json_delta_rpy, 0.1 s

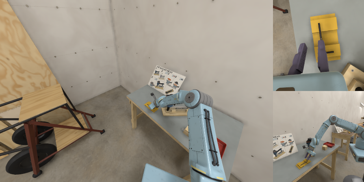R 688 290 881, 39 53 -75, 88 -46 13, 26. Camera 21 214 1582, 73 27 -63, 34 -94 0

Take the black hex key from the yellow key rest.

{"arm": {"position": {"x": 6.0, "y": 0.1, "z": -4.9}, "rotation": {"roll": 0.0, "pitch": 0.1, "yaw": -0.5}}}
